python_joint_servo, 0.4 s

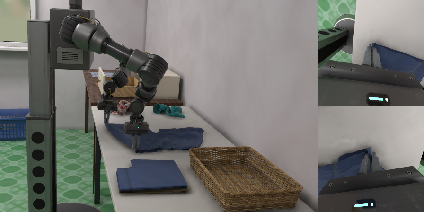R joints 71 22 -125 106 -54 -28 75, 361 -181 28, 0 0 -100, -99 -10 0, 9. L joints 56 35 -122 125 -59 -48 92, 208 240 28, -5 -1 -100, 99 14 -5, 3. Torso joints 852. Base. Camera 246 -1867 666, 12 96 -24, 99 -11 6
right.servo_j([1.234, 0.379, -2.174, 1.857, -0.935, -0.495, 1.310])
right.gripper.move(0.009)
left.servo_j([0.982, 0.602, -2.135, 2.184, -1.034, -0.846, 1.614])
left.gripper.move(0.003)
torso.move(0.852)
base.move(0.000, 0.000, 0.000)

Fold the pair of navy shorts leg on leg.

right.servo_j([1.230, 0.378, -2.175, 1.849, -0.932, -0.495, 1.305])
right.gripper.move(0.006)
left.servo_j([0.984, 0.605, -2.135, 2.169, -1.025, -0.819, 1.596])
left.gripper.move(0.004)
